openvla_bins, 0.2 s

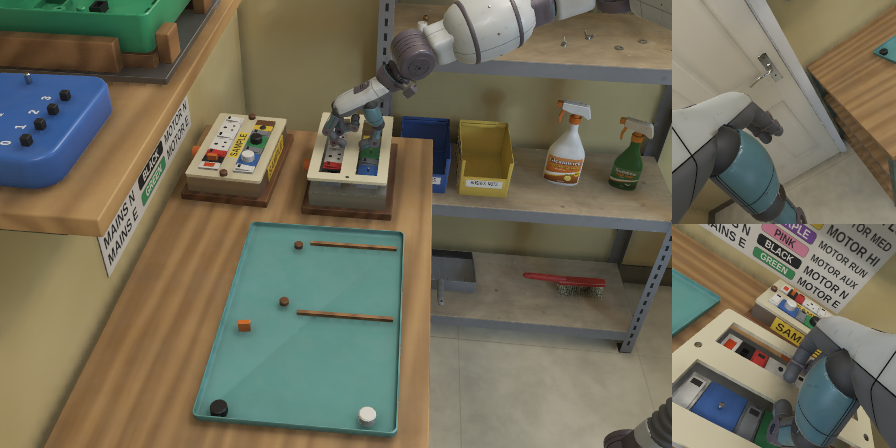R 36 -176 1586, -4 81 59, -99 -9 5, 14, tips 25 33 134, 26 79 136, 9 55 79. L 144 384 581, 0 78 63, 99 8 -9, 119, tips 21 14 152, 30 -130 154, 6 -130 154. Base. Camera 953, 1 -78 -63

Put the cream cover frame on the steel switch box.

129 131 131 127 128 128 0 128 128 128 128 128 128 128 128 128 128 128 128 128 128 128 255 128 128 128 128 128 128 128 128 128 128 128 128
